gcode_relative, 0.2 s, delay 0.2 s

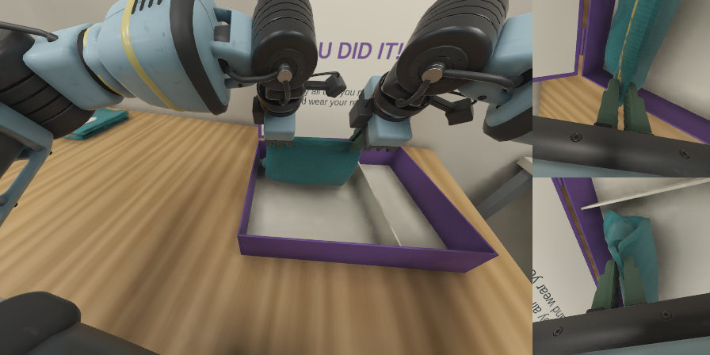R 610 -78 161, 51 10 -86, -84 -15 -52, 8. L 585 85 160, 51 9 -86, -84 -17 -51, 8. Base. Head 15 42. Camera 241 21 360, 72 19 -67, 26 -97 0

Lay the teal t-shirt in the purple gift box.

T1 G91 G1 X-15.5 Y-2.6 Z-16.5 A-0.3 B1.7 C0.0 S8.1
T2 G91 G1 X-14.5 Y-2.7 Z-16.6 A-0.5 B1.3 C0.0 S8.0
